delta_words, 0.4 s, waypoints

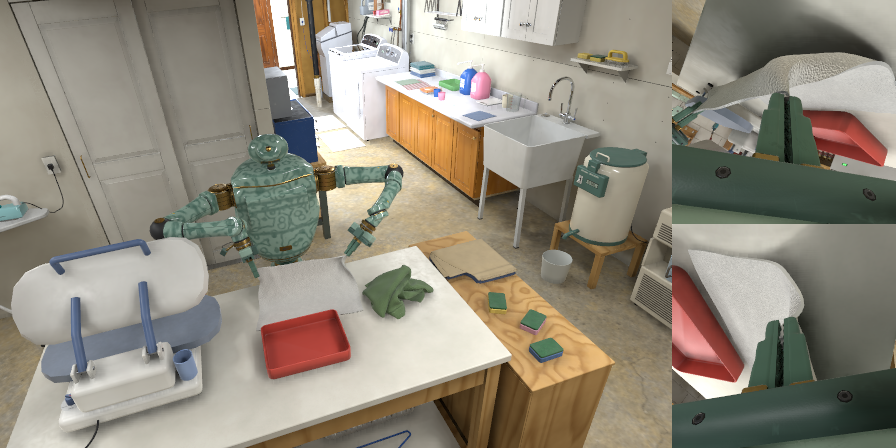R -405 1034 1386, 29 91 -30, -23 37 90, 3. L -31 1030 1489, -65 68 -34, 66 29 -69, 3. Base. Camera 1162, -4 51 86, 100 8 0

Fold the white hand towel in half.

R left 8 down 31 away 31 tipaway 5 tipleft 1 close 3 L left 8 down 31 away 31 tipaway 4 cw 1 close 3 B500500500
